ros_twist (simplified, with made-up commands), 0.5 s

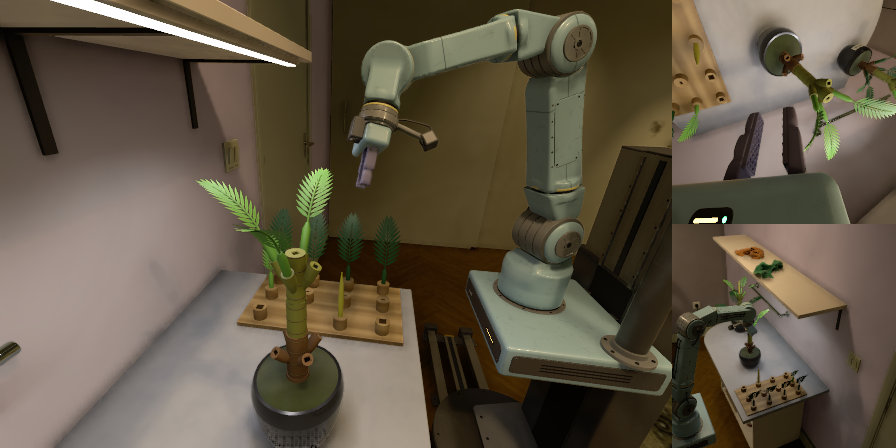R 493 240 1181, 13 45 -88, -27 87 41, 23. Base. Camera 470 763 1313, 13 -91 -38, -99 -15 3

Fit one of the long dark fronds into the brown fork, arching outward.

twist: {linear: {x: 0.062, y: -0.221, z: -0.078}, angular: {x: 0.24, y: 0.31, z: -0.63}}
gripper: {position: 0.023}
cmd_vel: {linear: {x: 0.000, y: 0.000}, angular: {z: 0.000}}
